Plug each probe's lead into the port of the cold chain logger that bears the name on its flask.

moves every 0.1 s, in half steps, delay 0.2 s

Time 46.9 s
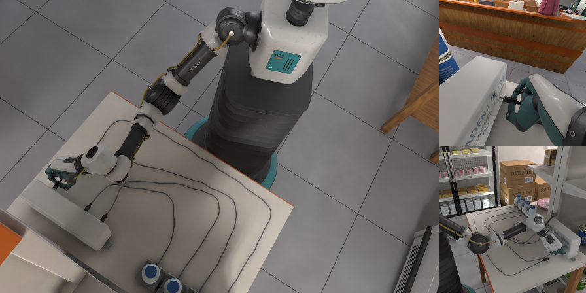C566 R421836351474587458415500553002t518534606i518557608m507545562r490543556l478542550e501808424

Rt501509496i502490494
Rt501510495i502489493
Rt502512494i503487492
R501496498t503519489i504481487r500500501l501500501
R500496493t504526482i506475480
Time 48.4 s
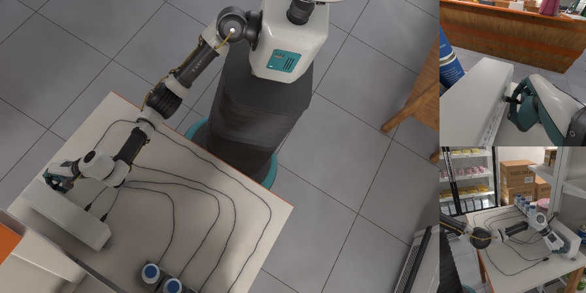C566 R419836347474587458415500553001t515536605i518558608m507545563r490543556l478542551e502805418

R496494478
hold
hold
hold
R495494482
R494496484
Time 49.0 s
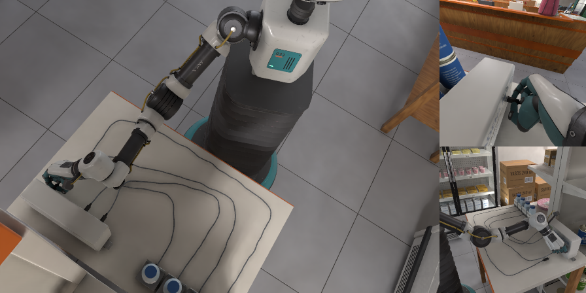C566 R419836347473587458416500554000t513536605i518558608m507545563r490543556l478542551e502804416

R495496487
R497498493
R499498497
R503498502
R505498503
R503498502
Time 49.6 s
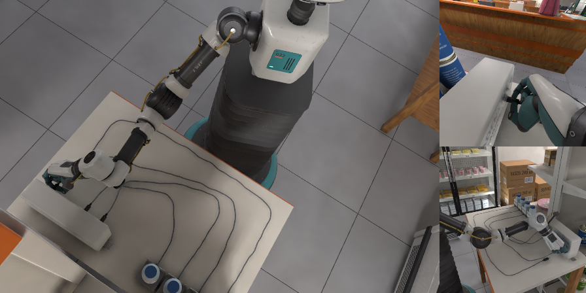C566 R419836347473587458415500553000t514536605i518558608m507545563r490543556l478542551e502805418

hold
hold
R504496505
R505496506t505523485i506476482m500500499r500501499l500500499
Rt504519488i505479486m500500498
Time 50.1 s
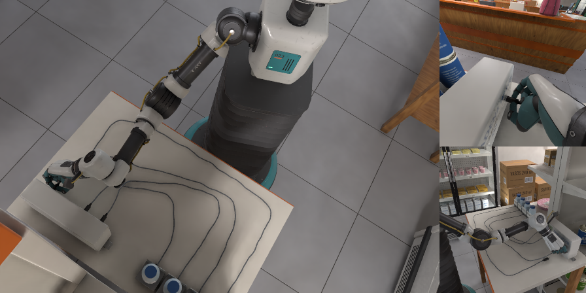C566 R419836347474587457415500553000t515536605i518558608m507545563r490543556l478542551e501806419

Rm500500499
Rt504522486i505477484
Rt505524483i506475480m500500501
R503494502t505526481i507473478
hold
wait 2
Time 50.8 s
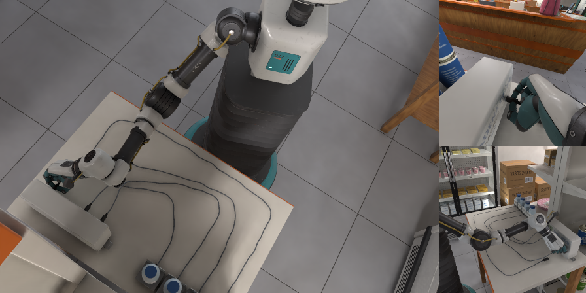C566 R420836347474587458415500553001t516536606i518558609m507545562r490543555l478542550e501806420

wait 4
Rt504525482i506474479
R503496502t502513493i503486492
Rt500499500i500499500
Rt500498500i500502500
Rt500495501i499504499
Rt500491501i499509499m500499503r500498502l501499502
Rt501492501i499508498m500498507r500499503l500499503
Rt502497500i500504499m500498508r500498507l501498506
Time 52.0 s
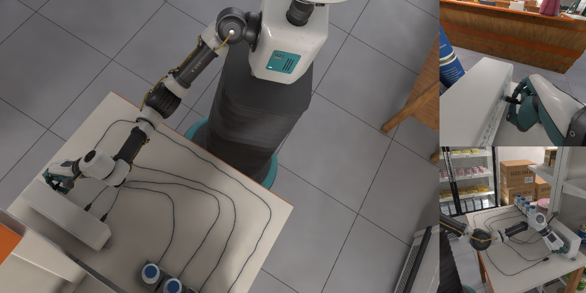C566 R420836347474587458415500553007t515532606i518561609m507545562r490543555l478542550e502806420

Rt502501500m500499507r500500505l500499504
Ri500499500m499500505r500499503l500500502
Rr500500502l501499503
Rr500500502
Rm500501501r500500502l501499503
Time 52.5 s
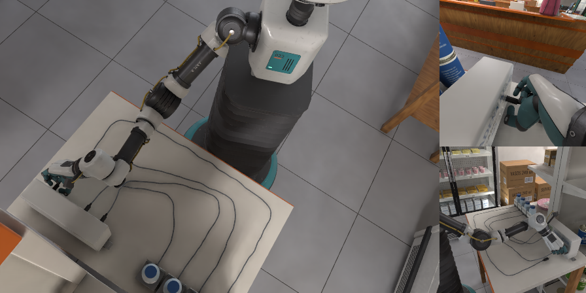C566 R420836347474587458415500553013t517527607i517567607m506543573r490541562l478540556e502806420

Rr500500502
hold
Rr500499501
R502494504r500499501
R504494505
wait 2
R502494501t500499499
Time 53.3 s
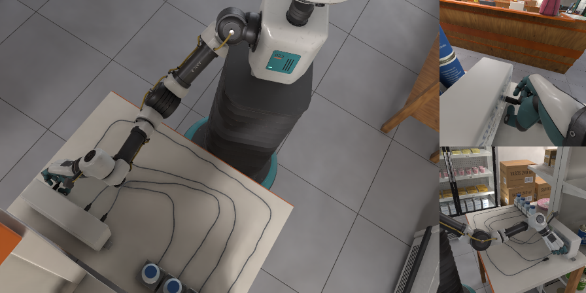C566 R420836348474587458415500553013t517528607i517567607m506544574r490540566l479539559e501806420

R504486505
R506478512t500499500
R510466517500498500500
R516458526
R531468546500498500500
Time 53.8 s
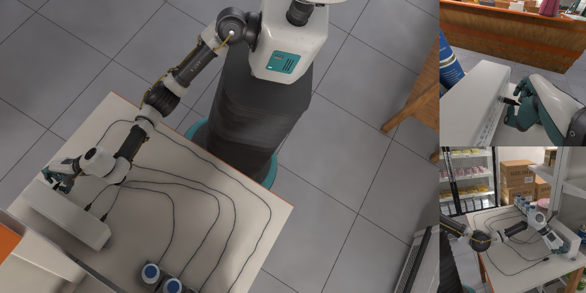C566 R420834349474587457415500553013t517527606i517567607m506544574r490540566l479539559e501806421

R545490565500498500500
R550514571500496500500
R547532566
R533546544
R517550524500498500500
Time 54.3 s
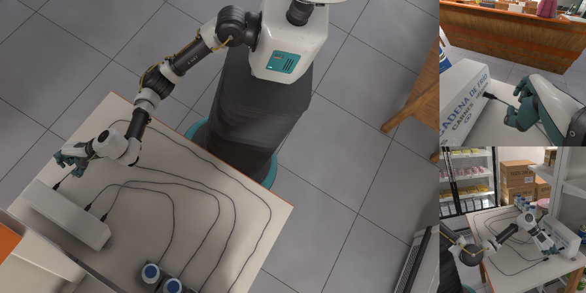C566 R430831363475586457414500550014t517527606i517567607m506544574r490540566l479539559e496811440

R507542507
R503528502
R503512499
hold
hold
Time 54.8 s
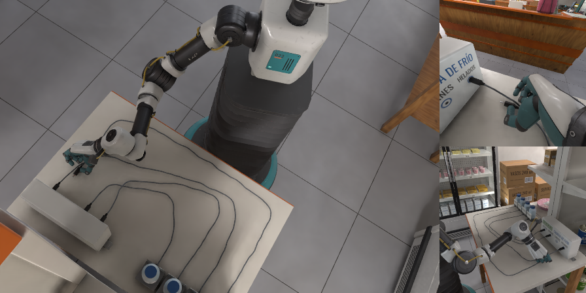C566 R433842367475586456413500549014t517527606i517567607m506544574r490540566l479539559e497815450

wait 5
R503508499
R503518499
R503522499
R502520501
R502514501
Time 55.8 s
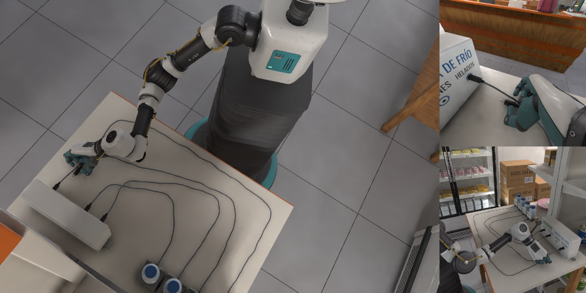C566 R433844367475586456413500549014t517527606i517567607m506544574r490540566l479539559e498816449

R502508501
hold
hold
Rt500505500i500495500
hold
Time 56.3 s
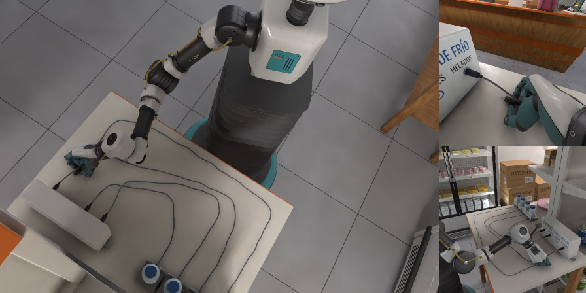C566 R433848367475586456413500550014t517527606i517567607m506544574r490540566l479539559e500817449

Ri501495500
Rt500502500i501495500
Ri501495500
Rt500502500i500495500
Ri500498500
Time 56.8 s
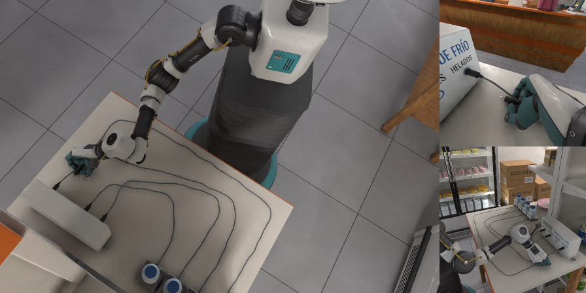C566 R433848367475586456413500549006t518532606i518561608m506544574r490540566l479539559e500817449

Rt500502499i500498499
Rt500505498i501495498m500500497r500500497l500501498
Rl501500497
Rt500502499i501496499m500500497r500500497l501500497
Rt500503499m500500497r500500497l500500498
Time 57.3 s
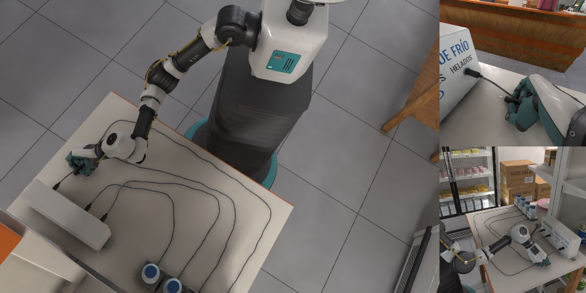C566 R433848367475586456413500549003t518533606i518558608m506544574r490540566l479539559e500817449

Rm500500497l500501498
Ri500496498m500500497r500501498
hold
R503496499t500504498i500495497r500501499l500501499
R503490499t500506497i501493496m500500498r500501498l500501498
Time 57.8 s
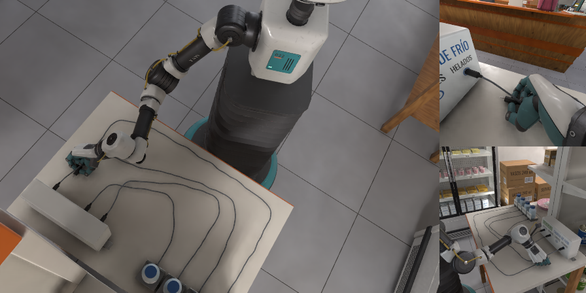C566 R433848367475586456413500550003t518533606i519558608m506544568r490540561l479540555e500817449

R503482499t501507497i502492496m500500497
R503466499r500501497l500501498
R507452497500502500500m500501498l500501498
R513438492m500501498r499501498
R521434483
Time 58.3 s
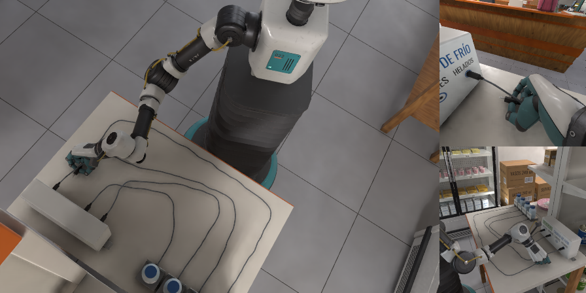C566 R433845367475587456413500549002t518534606i519557608m506544565r490542558l479541553e499816449

R536444462500502500500
R545462441
R526488431t501508496i501491496r500501499
R498510433500502500500i500492496
R483518444
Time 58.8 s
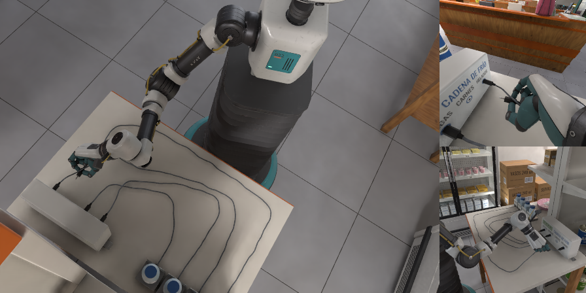C566 R439832359475586457414500551002t518534606i520557608m506545563r490542557l478542551e502816438

R480516459i501491495
R485510475i502492496
R492504487
R497500493
hold
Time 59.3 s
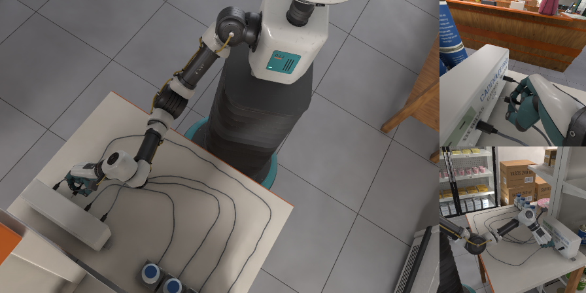C566 R437836346475587457414500552002t518534606i518557608m506545563r490543556l478542551e508813423

hold
hold
hold
R502496504
hold
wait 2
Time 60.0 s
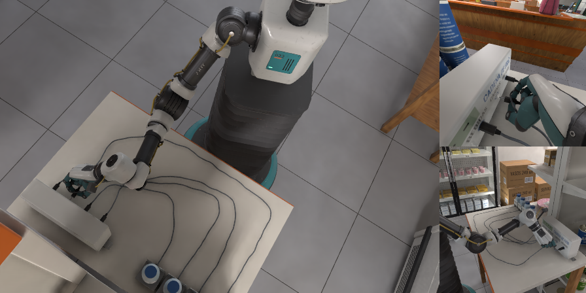C566 R436836345474586457414500552002t518534606i520557608m506545563r490543556l478542551e508813422

R497496501
R495496497
R496496495
R498496496
R498494496
R499494494
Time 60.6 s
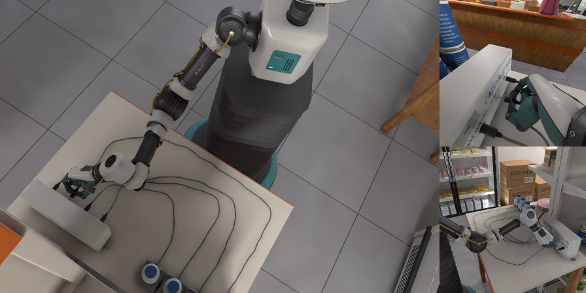C566 R435837344474587457414500552002t518534606i520557608m506545563r490543556l478542551e508812421

R501496496
R499496497
hold
hold
Rt501509496i501490495
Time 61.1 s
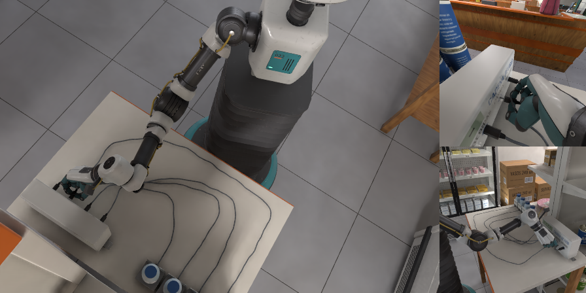C566 R434836343474587457414500552002t518534606i519557609m506545563r490543556l478542551e508811419

Rt501511495i501489494
R501496498t502515492i502485491
R502496494t503520488i504481486
R502496490t503519489i504482488
R502494487t503521487i504480486
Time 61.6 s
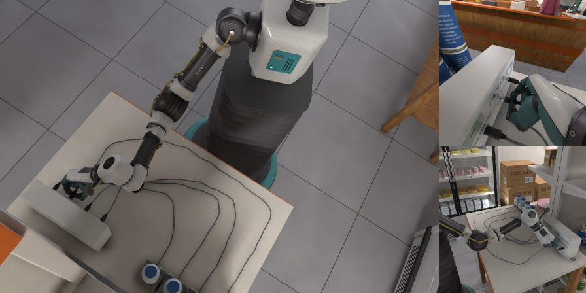C566 R434836343474586457414500552002t517534606i518557608m506545563r490543556l478542551e508811419

R500494486500500500500t504524485i505478483
R499494484t504526483i506476481
R498492482t505528480i506474478
R499494480
R499494477i507473478
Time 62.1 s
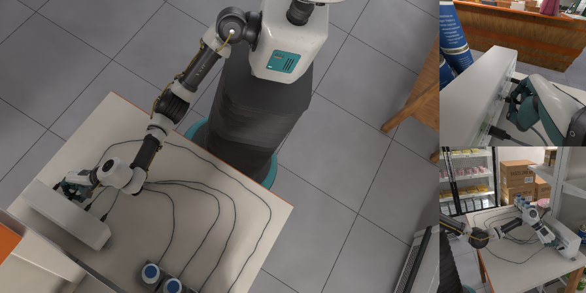C566 R433836341474587458415500552001t516535606i518557608m506545563r490543556l478542551e509809416

R497494473
R497492473
hold
hold
hold
